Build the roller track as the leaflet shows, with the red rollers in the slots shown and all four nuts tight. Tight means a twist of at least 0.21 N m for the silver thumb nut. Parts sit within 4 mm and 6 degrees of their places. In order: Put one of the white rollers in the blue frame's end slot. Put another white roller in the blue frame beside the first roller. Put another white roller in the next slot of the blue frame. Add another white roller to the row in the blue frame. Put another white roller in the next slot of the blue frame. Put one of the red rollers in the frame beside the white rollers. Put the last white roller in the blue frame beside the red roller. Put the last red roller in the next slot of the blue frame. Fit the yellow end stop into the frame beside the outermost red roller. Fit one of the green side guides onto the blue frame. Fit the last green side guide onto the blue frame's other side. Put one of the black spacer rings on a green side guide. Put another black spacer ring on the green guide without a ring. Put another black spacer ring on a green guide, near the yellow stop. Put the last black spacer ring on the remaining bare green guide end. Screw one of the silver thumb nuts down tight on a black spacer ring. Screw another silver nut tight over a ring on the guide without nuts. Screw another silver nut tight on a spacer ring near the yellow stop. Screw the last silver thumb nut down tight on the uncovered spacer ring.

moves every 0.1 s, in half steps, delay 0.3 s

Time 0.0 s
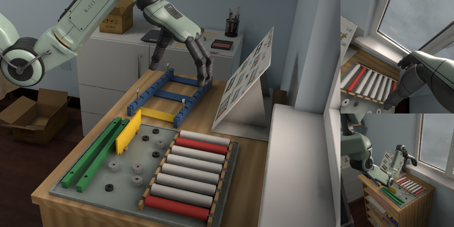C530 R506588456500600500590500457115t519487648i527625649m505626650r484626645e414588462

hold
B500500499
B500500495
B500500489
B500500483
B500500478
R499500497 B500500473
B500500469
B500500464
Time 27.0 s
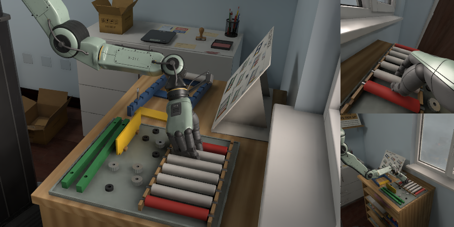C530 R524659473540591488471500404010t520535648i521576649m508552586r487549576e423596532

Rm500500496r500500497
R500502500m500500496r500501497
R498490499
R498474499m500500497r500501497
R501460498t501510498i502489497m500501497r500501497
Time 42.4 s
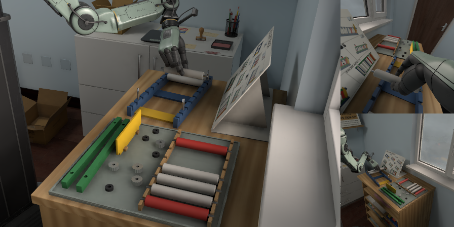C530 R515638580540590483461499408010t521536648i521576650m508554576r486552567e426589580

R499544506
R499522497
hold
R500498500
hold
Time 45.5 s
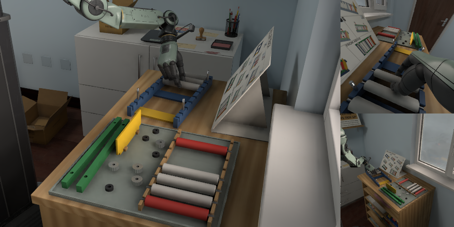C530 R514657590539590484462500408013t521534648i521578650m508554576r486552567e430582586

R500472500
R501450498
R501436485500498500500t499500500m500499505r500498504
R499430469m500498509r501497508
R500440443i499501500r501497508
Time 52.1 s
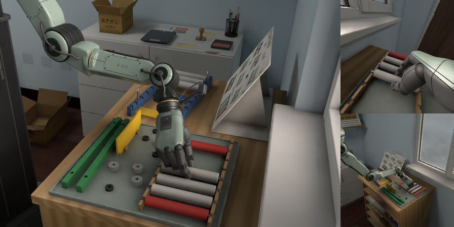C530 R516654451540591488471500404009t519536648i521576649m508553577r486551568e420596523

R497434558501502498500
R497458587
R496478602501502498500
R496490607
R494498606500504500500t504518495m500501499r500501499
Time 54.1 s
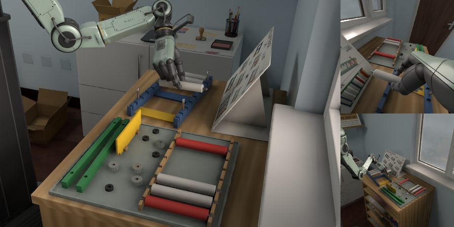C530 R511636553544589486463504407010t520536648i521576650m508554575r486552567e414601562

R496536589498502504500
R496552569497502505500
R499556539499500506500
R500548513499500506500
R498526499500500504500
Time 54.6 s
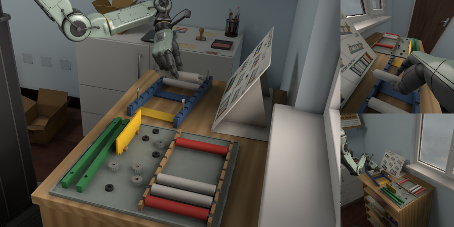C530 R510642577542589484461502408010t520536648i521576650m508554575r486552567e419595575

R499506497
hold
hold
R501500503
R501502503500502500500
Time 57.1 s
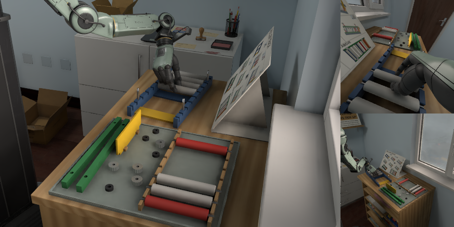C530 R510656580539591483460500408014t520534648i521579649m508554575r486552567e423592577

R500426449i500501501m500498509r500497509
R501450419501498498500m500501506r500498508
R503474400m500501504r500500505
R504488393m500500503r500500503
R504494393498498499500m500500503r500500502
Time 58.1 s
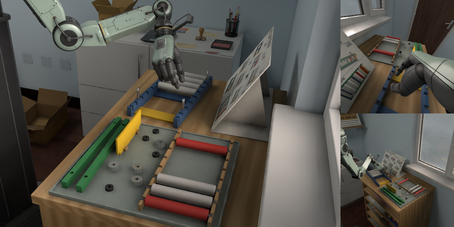C530 R510637543542590487463504407015t520532648i521580650m508553588r486548579e413603557

R503500395497498501500
R503500395497498501500
R503500395498498499500
R503500395498498499500
R501500394497498501500
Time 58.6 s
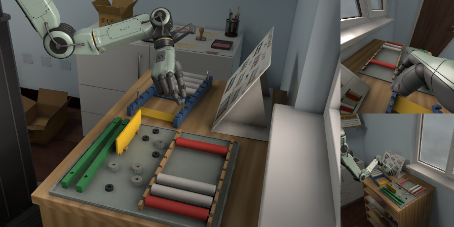C530 R511637514541590487465503406015t520532648i521580650m508553589r486548580e411604547

R501500394497498501500
R504498393498498499500
R504498393498498499500
R503498395498498499500
R503502395498498499500
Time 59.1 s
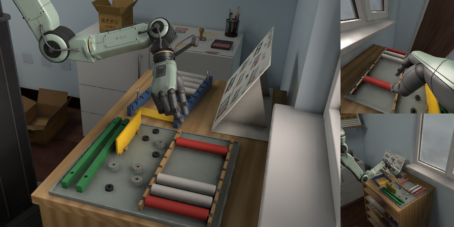C530 R512637481541591488468502405015t520532648i521580650m508553589r486548580e412603536

R503504395497498501500
R503508395497498501500
R503522404498498499500
R504546422
R501560447
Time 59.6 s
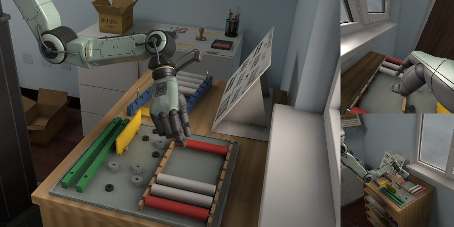C530 R513638455540591488470501405015t520532648i521580650m508553589r486548580e417598524

R500556476498500499500
R501542498
R501518503
hold
hold
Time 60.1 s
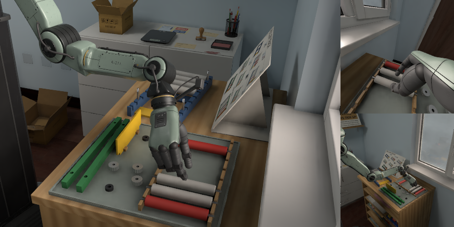C530 R513651440540591488471500404015t520532648i521580650m508553589r486548580e420595518

hold
R501500503
R501502503
R502506501
R502512501
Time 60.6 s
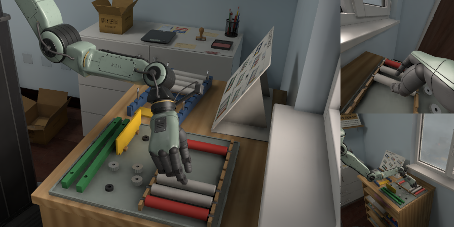C530 R513652440540591488471500404015t520532648i521580650m508553589r486548580e419595518

R500518500
R500522500
R500524500
R500520500
R500512500
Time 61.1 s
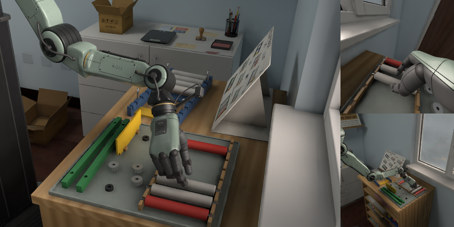C530 R513655440540591488471500404015t520532648i521580650m508553589r486548580e420595518

Ri499501500
R496502498
Ri499501500
R498504499t500504500i500501500
hold
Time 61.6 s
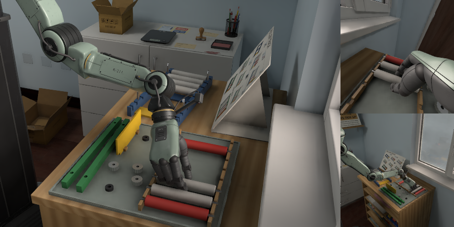C530 R513659440541591487471500404015t520532648i521579650m508553589r486548580e420595518

Rt500504500
Rt500502500i500498500
Rt500509498i501490498m500500498r500500497
Rt501516495i502484495m500500496r500500496
Rt501518495i502483495
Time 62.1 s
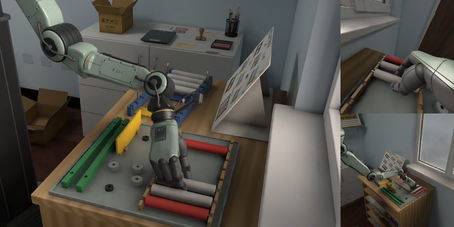C530 R513659440540591487471500404012t520534649i521578650m508553589r486548580e420595518

Rt501519495i503483495m500500496r500500497
Rm500500496r500500497
R502502501m500500496r500500497
Rm500500496r500501497
R502502501500498500500m500500496r500501497
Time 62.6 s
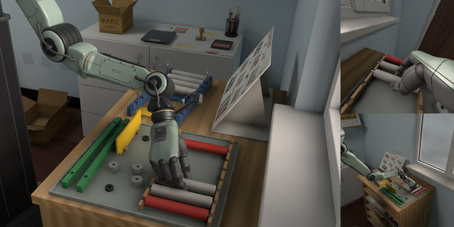C530 R513659440540591488471500404010t520535649i521576650m508553584r486549575e420595518

hold
Rm500500497r500501497
hold
R500490500m500501498r500501498
R500474500
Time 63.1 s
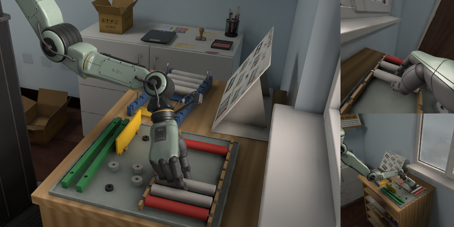C530 R513659440541591488471500404010t520536649i521576650m508553578r486550570e420595518

R503458499
R502450501
R499434511t503516495i502484495r500501499
R498420523500502500500
R496432556
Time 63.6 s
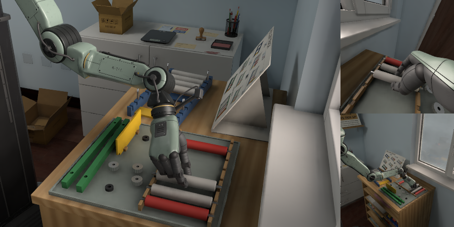C530 R513653440541591488472500404010t519536649i522576650m508554576r486551568e419596518

R494456588501502498500
R493478603t502517495i502483495
R495490608503502499500
R495498608503502499500
R494500608503502499500
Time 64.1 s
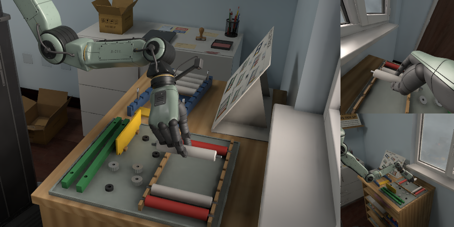C530 R512636458541590487470500405010t520536648i521576650m508554576r486552567e415600527

R494502608503502499500
R494502608501502498500
R493500609501502498500
R494500610503502499500
R494502610
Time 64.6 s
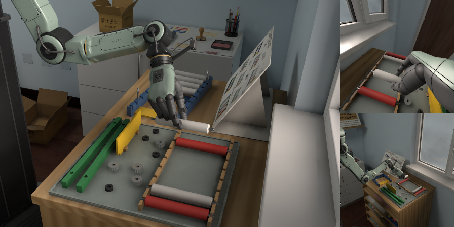C530 R510636488543589487467502405010t520536648i521576650m509554576r486552567e409605539

R494502608503502499500
R494500608
R493500609503502499500
R494500610503504499500
R495500608
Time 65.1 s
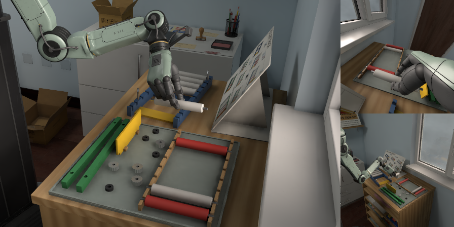C530 R508636514544589487466503406010t520536648i521576650m509554576r486552567e407606549

R494500608503502499500t502516495i502484495
R493502609
R493506609
R494512606502502501500
R496532593500502504500t503517495i503483495
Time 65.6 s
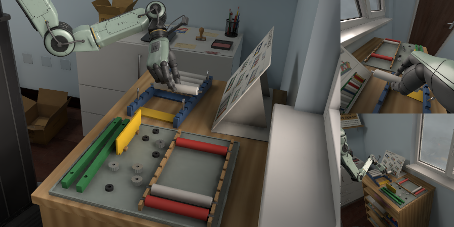C530 R506636547545588486463505407010t520536648i521577650m509554576r486552567e409604559

R498552574497502505500
R497558543497502507500
R499550515498500508500
R499528502t502517495
hold
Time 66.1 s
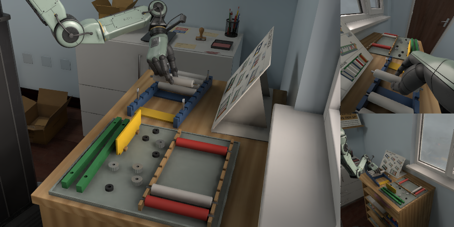C530 R505647569541590483460501408010t520536648i521576650m509554576r486552567e414600569

R498500499
R500500500
hold
R502500501
R502502501500502500500
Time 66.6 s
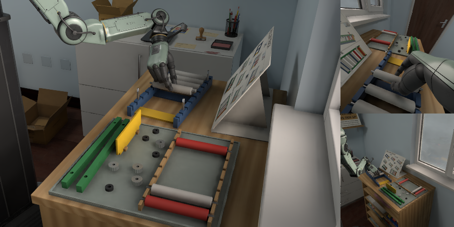C530 R505651569539590483461500408010t520536648i521576650m509554576r486552567e414599570

R501504498
R501504498
R500506500
R497506501
R497510501
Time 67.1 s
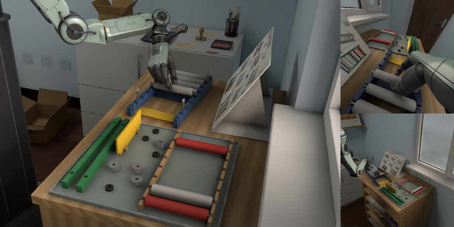C530 R505651569539590483460500408010t520536648i521576650m509554576r486552567e415599570

R500514500
R501514498
R501514498t502514496i502486496
R500512500t501505499i501495499
R500506500t500499500i500501500
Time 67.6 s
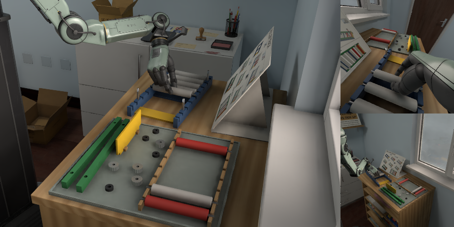C530 R505655569539590483460500408010t520536648i521576650m509554576r486552567e415599570

R499502502
Rt500499500
Rt500499500i500500499
Rt500498500i500501500
Rt499497500
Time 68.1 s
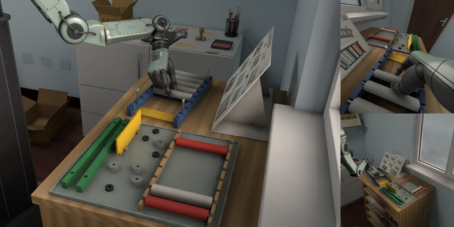C530 R505657569539590483460500408012t521535648i521579650m509554576r486552567e415599570

hold
R500494500
R500474500501500498500t499496501
R499452497502500496500
R501432485503500495500t500499500m500499505r500498504
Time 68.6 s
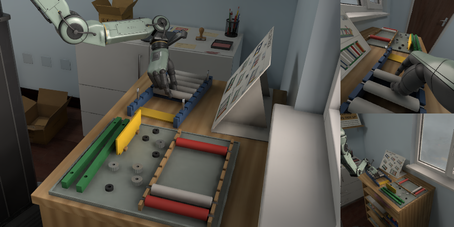C530 R505656569539590483460500408014t520534648i521580650m509554576r486552567e415599570

R505424465503500493500t500501500i499500500m500499507r500499506
R515440436503498495500m500500507r500499506
R523464414501496498500m500500504r500499507
R526484404m499500503r500499506
R526492402497498501500m499500503r500499505
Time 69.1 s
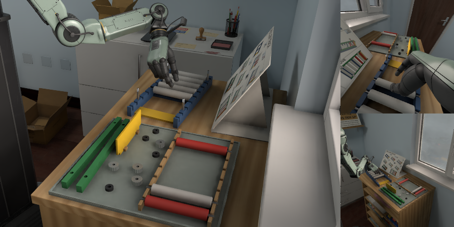C530 R507640562544589486461505408016t520532649i520580650m509553582r486550573e412601565

R525496401497496501500
R525498401497496501500m500500503
R525500401497496501500m500500503
R525500401497496501500
R525500401497496501500m500500502
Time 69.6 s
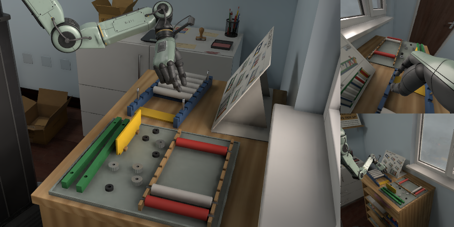C530 R513637538543589488464504407015t520532649i520580650m508553586r486549579e414602555

R526500402497496501500
R526502402497496501500
R524504403497498501500
R524508403497498501500
R524518407497496501500
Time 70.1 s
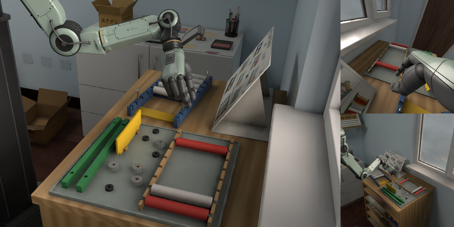C530 R520637510542590488468502405015t520532649i520580650m508552589r486549579e418600545

R518542424497496501500
R514558447
R507558475
R501546494
R497526501
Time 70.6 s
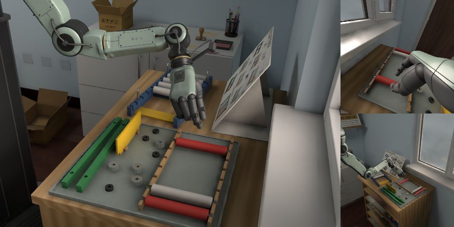C530 R526644486540591488471501404015t520532649i520580650m508552589r486549579e424597537

hold
hold
hold
hold
R502502501
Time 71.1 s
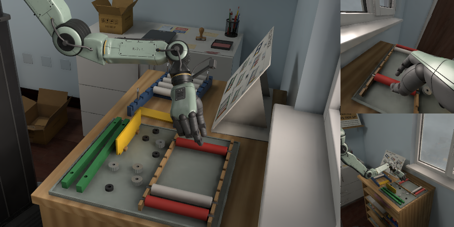C530 R526652484541590488471500404015t520532649i520580650m508552589r486549579e424597536

R502506501
R502512501499498502500
R500520500
R500522500500500500500
R500524500
R500520500
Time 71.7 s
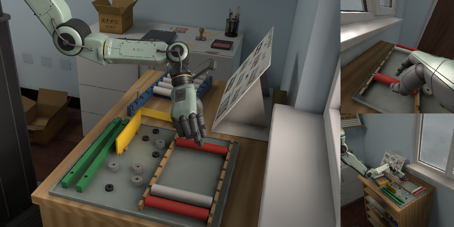C530 R527655484540591488472500404015t520532649i520580650m508552589r486549579e424596536

R499512502
hold
hold
Rt499502500i500498500
Rt500505500i501495500
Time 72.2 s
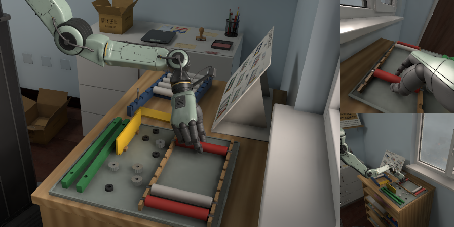C530 R527659485540591488471500404015t520532649i520580650m508552589r486549579e425596536

R501502498t500505499i501494499
Rt501511497i502488497m500500497r500500497
Rt501517494i502483494m500500496
Rt501518494i502483494r500500496
Rt502519495i503482495m500500496r500500497
Ri503482495m500500496r500500497
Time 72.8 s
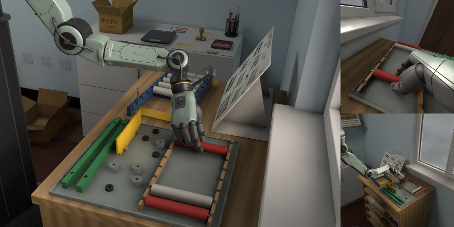C530 R527659485540591488471500404010t520535648i521577650m508553587r486549577e425596536

Rm500500496r500500497
Rt501518495m500500496r500501497
hold
R498500499t501517495i502483495m500500496r500501497
hold
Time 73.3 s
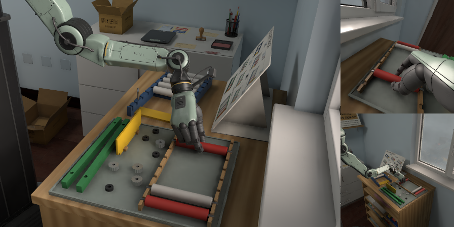C530 R527659485540591488471500404010t520536648i521577650m508553582r486549573e425596536

R500492500t501516495i502484495m500501497r500501497
R500480500
R500466500t502515496r500501498
R500458500r500501499
R497444505
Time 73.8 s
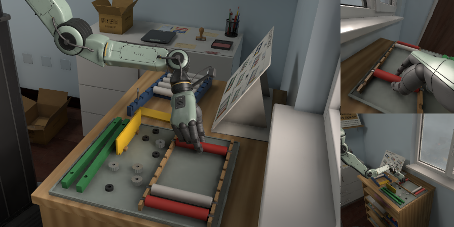C530 R527657484540591488471500404010t519536648i521577650m508554576r486551568e425596536

R496426514
R488426539501502498500
R477444569
R469468589500504500500
R467484597501504498500
